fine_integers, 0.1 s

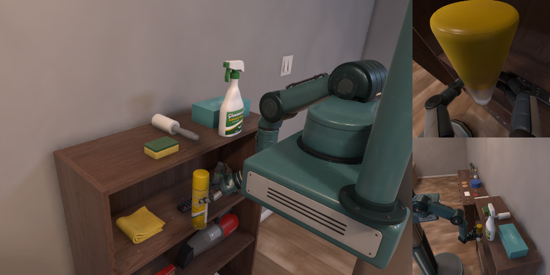R 465 -51 885, 66 55 -50, 64 -77 0, 49, tips 0 -33 122, 10 31 123, -10 30 123. Camera -131 590 1497, 62 -67 -41, -72 -69 4
46452,-5100,88532,-23149,-8394,-13343,4903,0,-3310,12191,967,3115,12299,-967,2951,12304

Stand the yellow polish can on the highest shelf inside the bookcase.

50726,-3619,87964,-23154,-8387,-13337,3423,0,-462,11317,967,816,11702,-967,560,11614
